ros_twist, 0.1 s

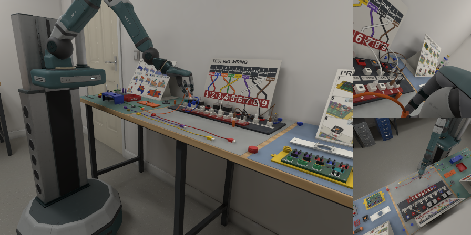R 617 291 138, 27 19 -94, 88 35 33, 0, tips 11 36 125, 16 58 126, 6 45 64. Base. Camera 1158 -530 297, -57 77 -27, 80 60 3

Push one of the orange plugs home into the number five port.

twist: {linear: {x: 0.057, y: 0.085, z: -0.001}, angular: {x: 0.43, y: 0.31, z: -0.34}}
gripper: {position: 0.000}
thumb: {thumb_x: 0.000, thumb_y: 0.000, thumb_z: 0.000}
index: {index_x: 0.000, index_y: 0.000, index_z: 0.000}
middle: {middle_x: 0.000, middle_y: 0.000, middle_z: 0.000}
cmd_vel: {linear: {x: 0.000, y: 0.000}, angular: {z: 0.00}}
